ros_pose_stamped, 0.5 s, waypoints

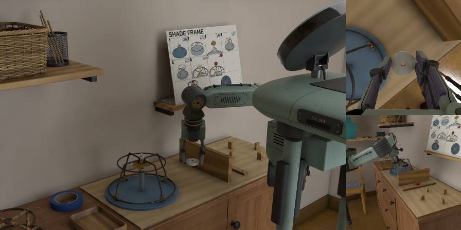R 608 70 134, 19 -14 -97, -57 -82 1, 48. Camera -608 977 761, 79 -53 -29, -56 -83 1
pose: {position: {x: 0.6082, y: 0.0698, z: 0.1341}, orientation: {x: 0.949, y: -0.294, z: 0.111, w: 0.040}}
gripper: {position: 0.0481}

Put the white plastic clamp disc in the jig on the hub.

pose: {position: {x: 0.6605, y: 0.1971, z: 0.2019}, orientation: {x: 0.991, y: -0.063, z: 0.115, w: 0.010}}
gripper: {position: 0.0392}
